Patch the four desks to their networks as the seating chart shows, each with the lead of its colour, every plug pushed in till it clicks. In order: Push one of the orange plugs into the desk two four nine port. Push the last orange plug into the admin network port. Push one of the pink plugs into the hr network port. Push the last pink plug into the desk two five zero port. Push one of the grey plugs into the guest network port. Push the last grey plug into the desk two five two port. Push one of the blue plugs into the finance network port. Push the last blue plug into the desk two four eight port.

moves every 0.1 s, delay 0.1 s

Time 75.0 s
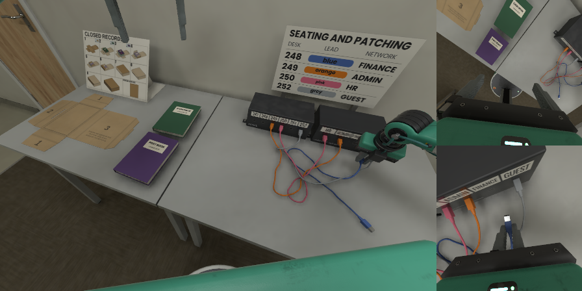C549 R632634351510597523591500458013e660558255 L465536354500600500599500513110e397521307

R505503525
R505501516500499500500
R504499509
R502498504
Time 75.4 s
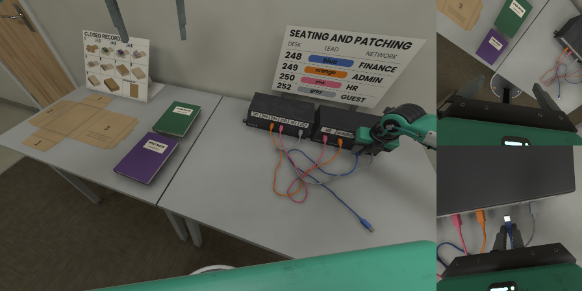C549 R634636358509597524594500465013e659559260 L465536354500600500599500513110e396521307

R500498501
R499498500
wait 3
R500498500
R501498502
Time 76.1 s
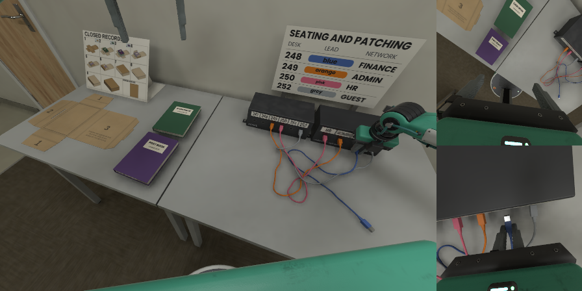C549 R635635359509597524594500465013e659559261 L465536354500600500599500513110e396521307

R502498505
R502499508
R502499508
R501499506
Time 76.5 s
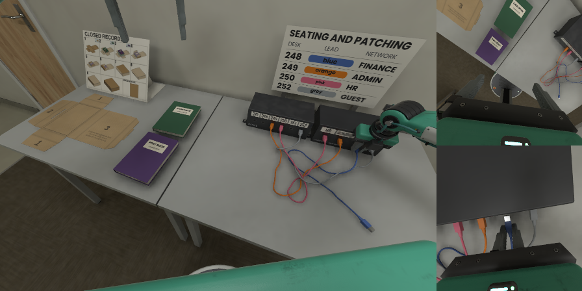C549 R636635362509597524594500465013e658560264 L465536354500600500599500513110e396521307

R502498505
R502499506
R502499507
R502499507
